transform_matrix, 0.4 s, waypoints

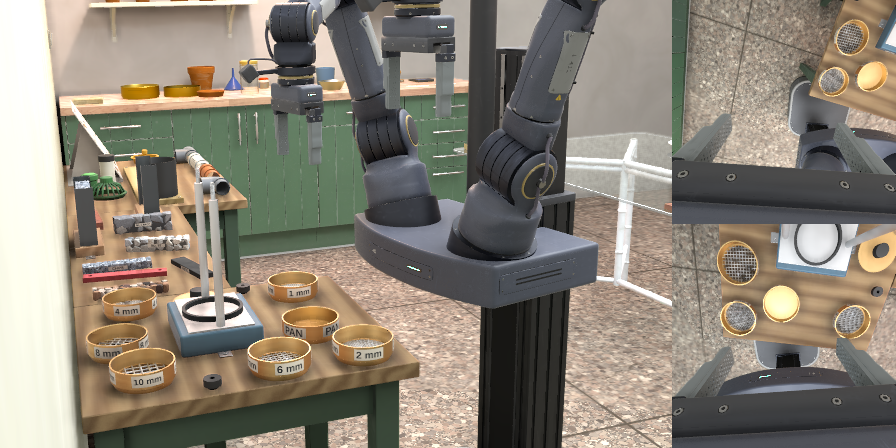R 377 -14 345, 0 0 -100, 0 -100 0, 110. L 358 315 457, 0 0 -100, 0 -100 0, 110. Base. Camera 1042 1254 589, -49 -84 -25, -86 51 -2
right matrix: 1.000 -0.001 -0.002 0.377 -0.001 -1.000 -0.001 -0.014 -0.002 0.001 -1.000 0.345; gripper: 0.110
left matrix: 1.000 0.000 -0.002 0.358 0.000 -1.000 -0.002 0.315 -0.002 0.002 -1.000 0.457; gripper: 0.110
base: 0.000 0.000 0.000

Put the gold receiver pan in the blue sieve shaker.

right matrix: 0.999 0.035 -0.003 0.376 0.035 -0.999 -0.002 -0.019 -0.003 0.002 -1.000 0.337; gripper: 0.070
left matrix: 1.000 -0.026 -0.003 0.357 -0.026 -1.000 -0.002 0.308 -0.003 0.002 -1.000 0.450; gripper: 0.070
